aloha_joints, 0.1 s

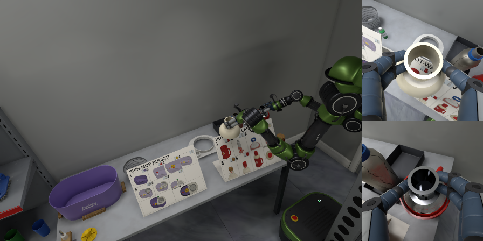R joints -24 7 104 40 -61 71, 614 72 245, 78 24 -57, 30 -95 2, 38, tips 0 -26 144, 12 29 146, -12 29 146. L joints 51 10 135 65 -109 81, 475 463 404, 73 23 -65, 30 -95 -1, 49, tips 0 35 145, 12 -32 146, -12 -32 146. Torso joints 633. Base. Camera -336 1094 1205, 74 -31 -60, -47 -87 -14
[0.886, 0.175, 2.353, 1.135, -1.906, 1.415, 0.39, 0.000, 0.035, 0.145, 0.012, -0.032, 0.146, -0.012, -0.032, 0.146, -0.424, 0.119, 1.821, 0.692, -1.061, 1.246, 0.30, 0.000, -0.026, 0.144, 0.012, 0.029, 0.146, -0.012, 0.029, 0.146, 0.633, 0.000, 0.000, 0.000]

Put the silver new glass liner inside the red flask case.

[0.886, 0.175, 2.353, 1.134, -1.906, 1.415, 0.27, 0.000, -0.001, 0.132, 0.012, -0.005, 0.138, -0.012, -0.006, 0.138, -0.425, 0.116, 1.817, 0.694, -1.057, 1.243, 0.19, 0.000, 0.004, 0.132, 0.012, 0.000, 0.135, -0.012, 0.000, 0.135, 0.633, 0.000, 0.000, 0.000]
